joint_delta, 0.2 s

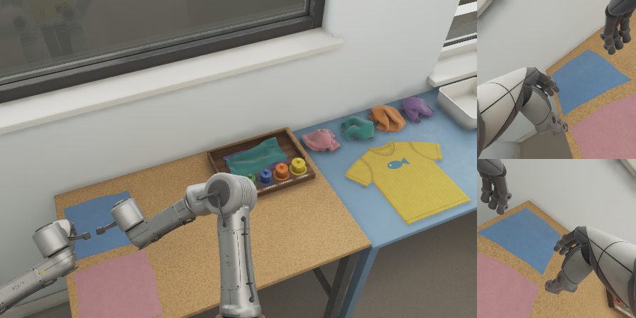R joints 120 46 -122 113 65 -48 104, 686 -66 134, 1 0 -100, 100 0 1, 71, tips 12 7 134, 25 94 136, 6 94 135, -11 95 132. L joints 74 49 -61 114 51 -89 77, 684 110 134, 1 0 -100, -100 -1 -1, 71, tips 11 -7 134, 25 -94 136, 6 -94 135, -11 -95 132. Torso joints 562. Base. Camera -225 -116 1338, 64 -24 -73, -37 -93 -2

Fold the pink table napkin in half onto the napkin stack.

R513520500580469471557501t500500500i500500500m500500500r500499500 L490523501581509467547501t500500500m500500500r500500500 B500500500
